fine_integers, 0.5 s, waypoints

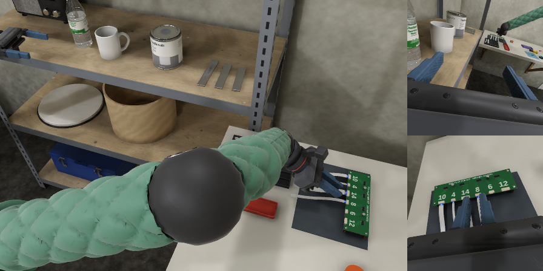R 500 -951 62, -4 -84 -53, -100 5 0, 17. L 727 66 187, 10 -99 -7, -100 -10 1, 110. Camera -126 -773 831, 67 20 -72, 28 -96 -1
49955,-95096,6171,15585,-16505,8627,1694,72684,6554,18717,13389,-12068,12370,11000

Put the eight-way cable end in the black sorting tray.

49342,-97513,3632,15567,-16485,8613,1694,72729,6577,18684,13378,-12061,12380,11000
